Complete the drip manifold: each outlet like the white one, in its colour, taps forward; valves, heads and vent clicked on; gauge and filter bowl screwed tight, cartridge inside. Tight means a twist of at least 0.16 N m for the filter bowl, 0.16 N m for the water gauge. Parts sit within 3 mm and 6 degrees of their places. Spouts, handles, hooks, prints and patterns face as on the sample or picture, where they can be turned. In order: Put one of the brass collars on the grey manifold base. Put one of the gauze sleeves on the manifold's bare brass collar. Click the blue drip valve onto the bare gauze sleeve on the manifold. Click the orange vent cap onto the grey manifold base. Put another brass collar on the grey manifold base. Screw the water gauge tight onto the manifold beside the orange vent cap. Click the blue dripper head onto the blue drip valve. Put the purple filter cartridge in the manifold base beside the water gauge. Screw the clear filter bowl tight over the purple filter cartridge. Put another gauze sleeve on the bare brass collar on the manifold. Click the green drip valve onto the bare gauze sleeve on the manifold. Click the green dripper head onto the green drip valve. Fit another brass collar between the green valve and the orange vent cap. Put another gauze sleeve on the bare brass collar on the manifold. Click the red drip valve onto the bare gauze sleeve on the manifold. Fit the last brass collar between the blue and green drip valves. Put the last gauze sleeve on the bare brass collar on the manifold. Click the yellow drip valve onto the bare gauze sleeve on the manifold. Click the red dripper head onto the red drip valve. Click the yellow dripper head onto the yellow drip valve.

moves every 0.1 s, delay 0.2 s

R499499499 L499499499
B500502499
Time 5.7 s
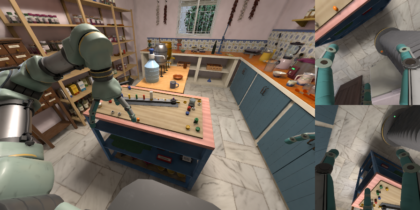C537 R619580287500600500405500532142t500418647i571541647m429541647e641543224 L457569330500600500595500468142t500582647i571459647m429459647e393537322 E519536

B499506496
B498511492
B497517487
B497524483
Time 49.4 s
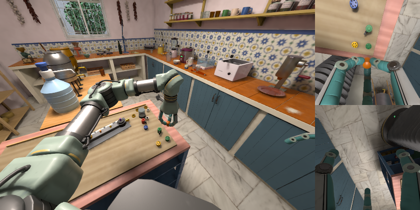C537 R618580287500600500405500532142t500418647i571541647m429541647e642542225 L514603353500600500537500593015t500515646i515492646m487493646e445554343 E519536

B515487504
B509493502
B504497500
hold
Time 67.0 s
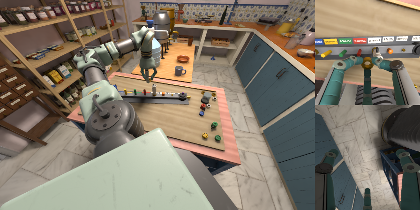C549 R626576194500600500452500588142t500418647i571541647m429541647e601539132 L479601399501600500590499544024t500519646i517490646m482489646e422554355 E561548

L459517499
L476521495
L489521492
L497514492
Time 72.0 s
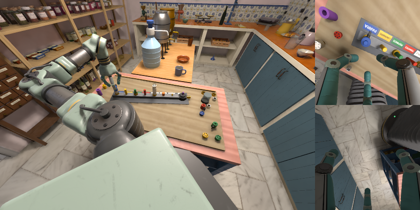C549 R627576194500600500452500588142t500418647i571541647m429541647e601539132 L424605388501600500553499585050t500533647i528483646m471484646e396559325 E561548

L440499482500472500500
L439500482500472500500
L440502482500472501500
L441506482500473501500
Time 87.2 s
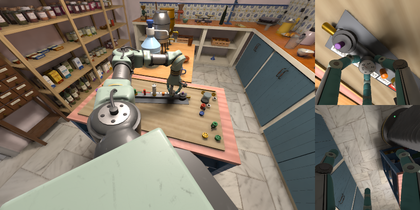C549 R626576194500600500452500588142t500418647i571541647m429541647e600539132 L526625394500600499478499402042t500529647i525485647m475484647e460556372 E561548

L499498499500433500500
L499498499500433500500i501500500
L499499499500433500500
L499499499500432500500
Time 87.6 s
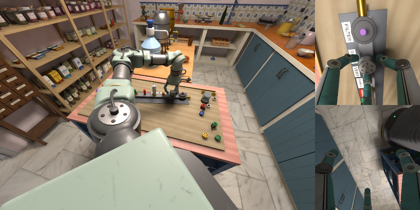C549 R626576194500600500452500588142t500418647i571541647m429541647e600539132 L526625394500600499556499417048t500532647i527484647m472483647e459557372 E561548

L499499500501432500500
L499499499500433501500
L499499499500433500500
L500498499500433500500
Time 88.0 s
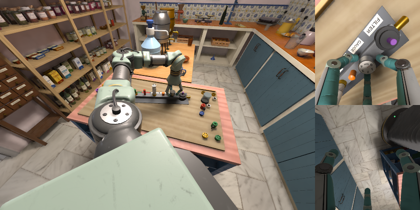C549 R626576194500600500452500588142t500418647i571541647m429541647e600539132 L526625394501600500599499484048t500532647i528484647m472483647e459558371 E561548

L500498499500433500500
L499498499500433500500
L499499499500433500500
L499499499500432500500
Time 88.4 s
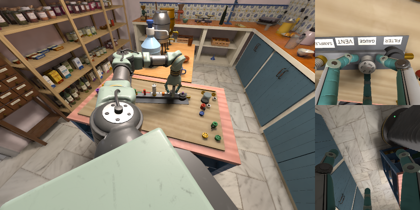C549 R626576194500600500452500588142t500418647i571541647m429541647e600539132 L526625394500600500579500561048t500532647i528484647m472483647e459560371 E561548

L500499499500432500500
L500499499500433500500t500495500i496502500m504503500
L500498499500433500500t500494500i495503500e505502501
L499498499500437500500t500494500m504503500
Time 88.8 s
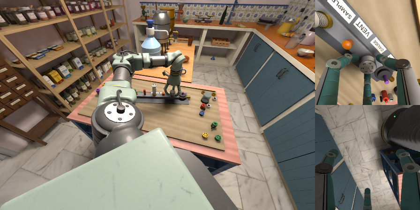C549 R626576194500600500452500588142t500418647i571541647m429541647e600539132 L526625394500600500508500600048t500532647i528484647m472483647e459561371 E561548

L499498499500455500500t500499500i495503500m505503500
L499499499i495503500m505503500
Li495503500m505503500
L500499499500499500500t500494498i496502498m504502498
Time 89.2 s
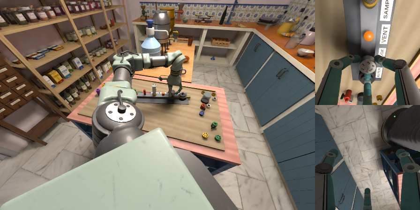C549 R626576194500600500452500588142t500418647i571541647m429541647e600539132 L526625394500600500444500583038t500528647i523487647m477487647e459561371 E561548

Lt500489496i491504495m509506495
L499499500t500487495i488506494m512507494
Lt500488496
Lm511508495
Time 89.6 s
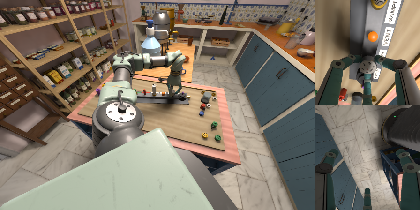C549 R626576194500600500452500588142t500418647i571541647m429541647e600539132 L526625394500600500442500581035t500527647i522488646m478487646e459562371 E561548

L499498499500513500500t500490497i488506495
L500498499500536500500
L500498499500556500500
L500498499500567500500
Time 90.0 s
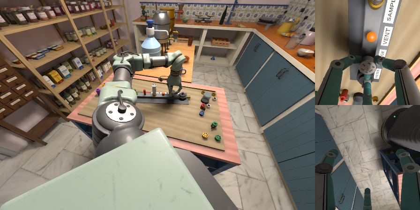C549 R626576194500600500452500588142t500418647i571541647m429541647e600539132 L526625394500600500455500589034t500526647i521488646m478487646e459561371 E561548

L500498499500570500500t500489496i488507495m512508495
L500498499500570500500t500488495i486508493m514509493
L500498499500570499500t500486495i484509493m515510493
L500498498500570499500i483510492m516511492
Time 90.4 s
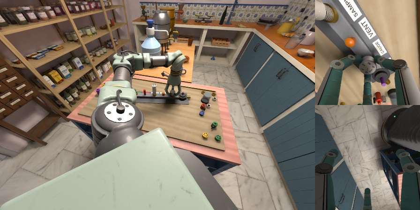C549 R626576194500600500452500588142t500418647i571541647m429541647e600539132 L526625394500600500535500593034t500526647i521487646m478487646e460560371 E561548

L500498498500571499500t500486495
L500498498500571500500
L500498498500570500500
L500498498500570500500
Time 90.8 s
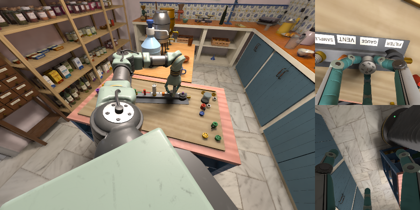C549 R626576194500600500452500588142t500418647i571541647m429541647e600539131 L526625394500600500594500534034t500525647i521487646m478487646e459559371 E561548

L500498498500570500500
L500498498500571500500
L500498498500571500500e503495501
L500498498500570500500
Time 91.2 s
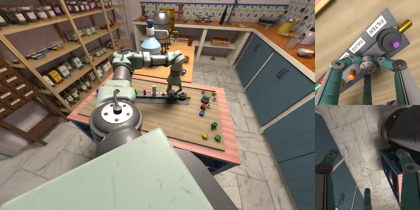C549 R626576193500600500452500588142t500418647i571541647m429541647e600539131 L526625394500600500588500452034t500525647i521487646m478487646e459558371 E561548

L499498498500570500500
L499498498500570500500
L499498498500571500500
L499498498500570500500
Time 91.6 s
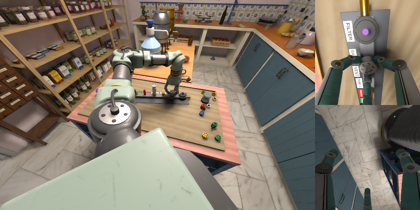C549 R626576193500600500452500588142t500418647i571541647m429541647e600539131 L526625394500600500521500402034t500525647i521487646m478487646e460557371 E561548

L499498498500559500500t500493498i492505497m508506497
L499498498500539500500t500499500i500500501m501500500
L499498498500513500500t500502500i501499500m499499500
L499498499500488500500t500503500i503499500m498499500
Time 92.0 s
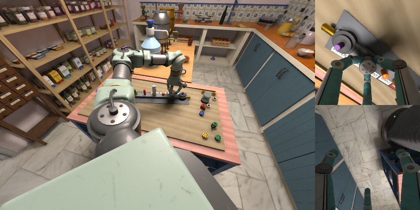C549 R626576193500600500452500588142t500418647i571541647m429541647e600539131 L526625394500600500450500413035t500526647i521486647m477486647e460556372 E561548

L499499499500467500500t500504499i503499499m497499499
L499499499500450500500t500505499i505498499m496498499
L500499499500440500500t500504500m496498500
L500499499500435500500
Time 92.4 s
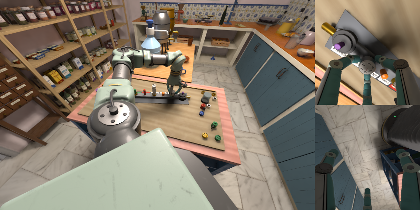C549 R626576194500600500452500588142t500418647i571541647m429541647e600539132 L526625394500600500478500403043t500530646i525485646m474485646e460556372 E561548

L500499500500434500500m499500500e501501500
L499499500500434500500i501500501
L499498500500434500500
L499498499500434500500
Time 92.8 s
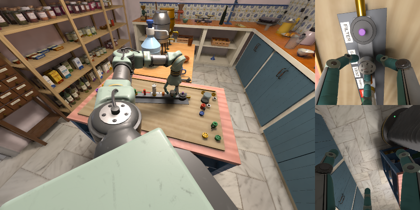C549 R626576194500600500452500588142t500418647i571541647m429541647e600539132 L526625394500600499554500416048t500532647i528483646m472484646e460557372 E561548

L499498499501434500500
L499499499501434500500
L499499499500434500500
L499499499500434500500
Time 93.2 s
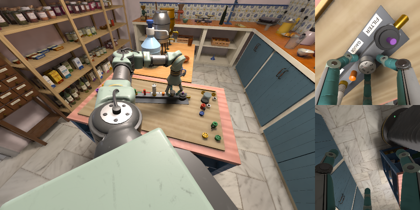C549 R626576194500600500452500588142t500418647i571541647m429541647e600539132 L526625394500600500598500481048t500532647i528484647m472484646e459558372 E561548

L499498499500434500500
L500498499500434500500
L500498499500434500500
L500499499500434500500e502502500
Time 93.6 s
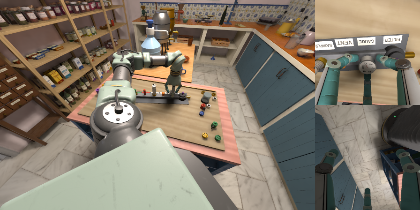C549 R626576194500600500452500588142t500418647i571541647m429541647e600539132 L526625394500600500582500558048t500532647i528484647m472484646e459560371 E561548

L499499499500434500500
L499499499500434500500
L499499499500434500500t500495500i495503500m504502500
L500499499500434500500
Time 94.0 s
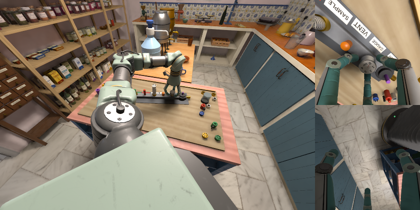C549 R626576194500600500452500588142t500418647i571541647m429541647e600539132 L526626394500600500515500599048t500532647i528484647m472484646e459561371 E561548

L500498499500446500500t500495500i495503500
L499498499500467500500t500495500i495503500m504502501
Lt500499500i495503500m504502501
Li499501499m504503500
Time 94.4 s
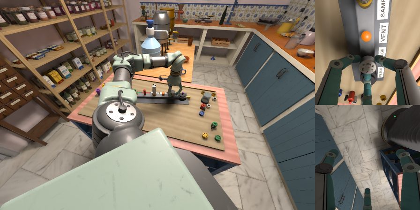C549 R626576194500600500452500588142t500418647i571541647m429541647e600539132 L526625394500600500451500587039t500527647i523486647m476486647e459562371 E561548

Lt500497499i497502499m502501499
L500499499t500491497i491505496m508505496
L500499499500513500500t500488495i487507494m512507494
L500499499500535500500t500488496
L500498499500555500500i488508495
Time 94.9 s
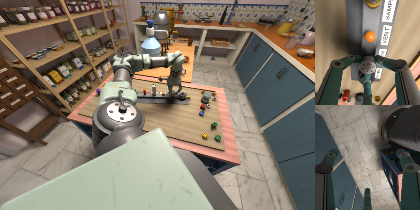C549 R626576194500600500452500588142t500418647i571541647m429541647e600539132 L526626394500600500449500586035t500527647i522488647m478487647e459562371 E561548

L500498499500566500500
L500498499500568500500
L500498499500569500500i487508494m512507495
L500499499500569499500t500488495i485510493m514508494
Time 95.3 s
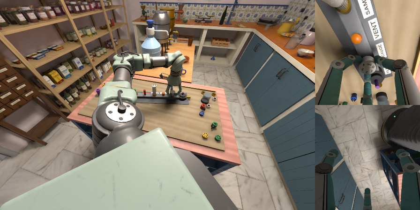C549 R626576194500600500452500588142t500418647i571541647m429541647e600539132 L526626394500600500510500599034t500526647i521487647m478487646e460561371 E561548

L500499498500569499500t500486495i484511492m515509493
L500498498500569499500t500486494i483511491m516510492
L500498498500569500500
L500498498500570500500e502494501
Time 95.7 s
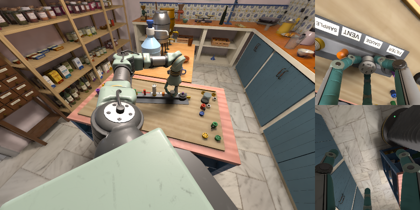C549 R626576194500600500452500588142t500418647i571541647m429541647e600539132 L526626394500600500581500559034t500525647i521488647m479487646e459560371 E561548

L500498498500570500500
L500498498500569500500
L500498498500569500500
L500498498500569500500
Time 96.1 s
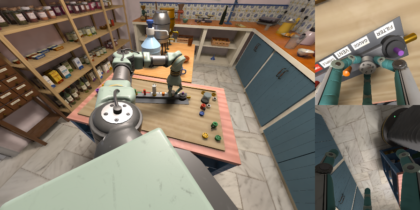C549 R626576193500600500452500588142t500418647i571541647m429541647e600539131 L526625394500600500598500478034t500525646i521487647m479487646e460558371 E561548

L500498498500569500500
L500498498500569500500
L499498498499569500500
L499498498499569500500
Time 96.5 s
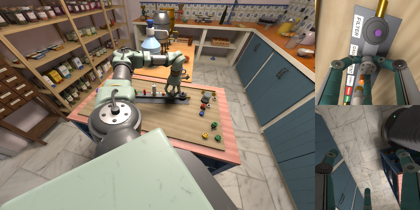C549 R626576193500600500452500588142t500418647i571541647m429541647e600539131 L526626394500600500549500413034t500525646i521487647m478487646e460557371 E561548

L499498498500569500500
L499498498500558500500t500493498i492506497m508505497
L499498498500539500500t500499500i500500501m501500500
L499498498500512500500t500502500i501499500m499499500
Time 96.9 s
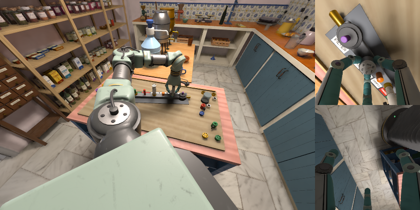C549 R626576193500600500452500588142t500418647i571541647m429541647e600539131 L526626394500600500468500405034t500525646i521487646m478487646e460556371 E561548

L499498499500488500500t500503500i502499500m498499500
L499499499500466500500t500504499i503499499m498499499
L499499499500449500500t500505500i506498500m496498500
L499499499500438500500i505498500
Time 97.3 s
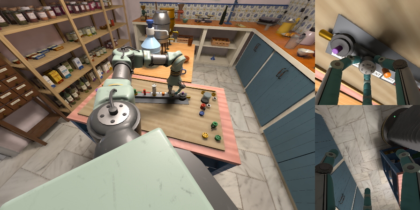C549 R626576194500600500452500588142t500418647i571541647m429541647e600539132 L526625394500600500457500410039t500528647i523485647m476485647e460556372 E561548

L500498499500433500500m497499500e504500501
L500499500500432500500
L500499500500431500500t500501500
L499499499500431500500
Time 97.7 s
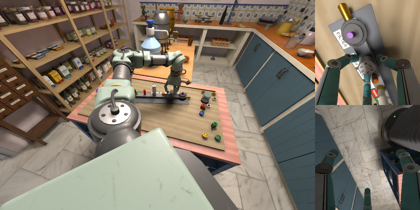C549 R626576194500600500452500588142t500418647i571541647m429541647e600539132 L526626394500600499529500404048t500532646i528483647m472484647e460557372 E561548

L499498499500431500500
L499498499501432500500
L499499499501432500500
L499499499500431500500
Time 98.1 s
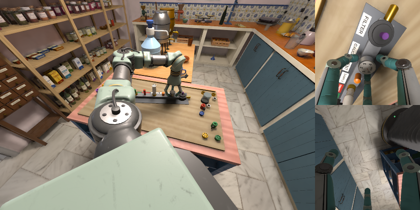C549 R626576194500600500452500588142t500418647i571541647m429541647e600539132 L526626394500600499591500458049t500532646i528483647m472484646e460558372 E561548

L499498499500431500500
L499498499500431500500
L500499499500431500500
L500499499500431500500
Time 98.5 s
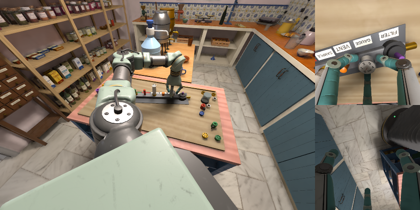C549 R626576194500600500452500588142t500418647i571541647m429541647e600539132 L526626394500600500592500539049t500532646i528483647m472484646e459559371 E561548

L499499499500431500500
L499498499500432500500
L499499499500432500500e504501501
L500498499500432500500t500495500i495503499m504502500
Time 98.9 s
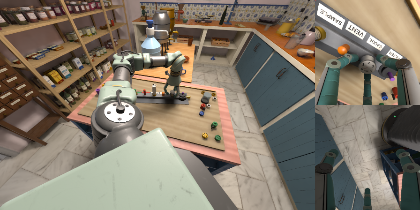C549 R626576194500600500452500588142t500418647i571541647m429541647e600539132 L526626394500600500532500595049t500532646i528483647m472484646e459561371 E561548

L500499499500431500500
L500498499500443500500t500495500i495503500m504502500
L499499499500466500500t500495500i496503500m504503500
Lt500500499i496503500m504503500
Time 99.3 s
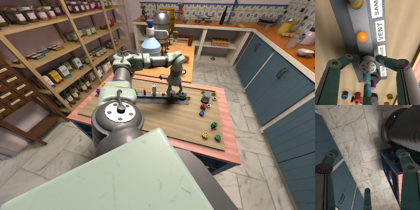C549 R626576194500600500452500588142t500418647i571541647m429541647e600539132 L526626394500600500452500588041t500529647i524485646m475485646e459561371 E561548

L499499499500497500500t500501500i496503500m504502500
Lt500497499i497502499m502501499
Lt500491498i491505496m508505496
L499499500500513500500t500484495i483509492m517510492
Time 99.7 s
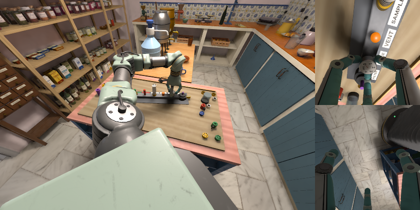C549 R626576194500600500452500588142t500418647i571541647m429541647e600539132 L526626394500600500435500576037t500529647i522487647m477487647e459562371 E561548

L499499499500537500500t500478491i475514485m525514486
L500498499500558500500t500478490i475516484m526515485
L500498499500569500500i475516484
L500498499500571500500
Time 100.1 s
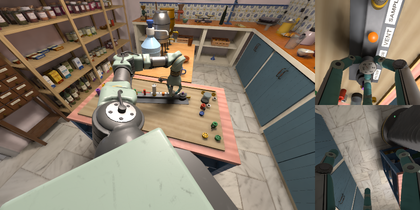C549 R626576194500600500452500588142t500418647i571541647m429541647e600539132 L526626394500600500456500590033t500525646i520487646m478487646e459561371 E561548

L500498499500572500500
L500498499500572499500
L500498499500573499500
L500498498500572499500
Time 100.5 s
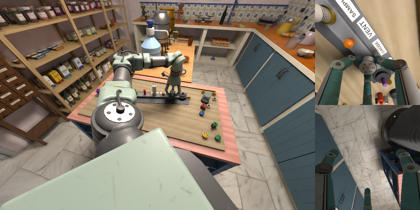C549 R626576194500600500452500588142t500418647i571541647m429541647e600539132 L526626394500600500540500592033t500525646i520487646m479487646e459560371 E561548

L500498498500572500500
L500498498500572500500
L500498498500573500500
L500498498500573500500
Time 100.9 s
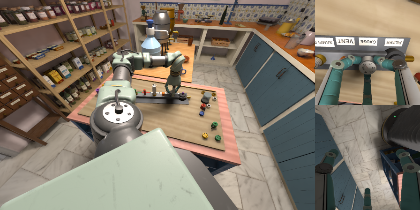C549 R626576194500600500452500588142t500418647i571541647m429541647e600539131 L526626394500600500596500528033t500525646i520487646m479487646e459559371 E561548

L500498498500572500500
L500498497500572500500
L500498497500572500500
L500498497500567500500e503495501
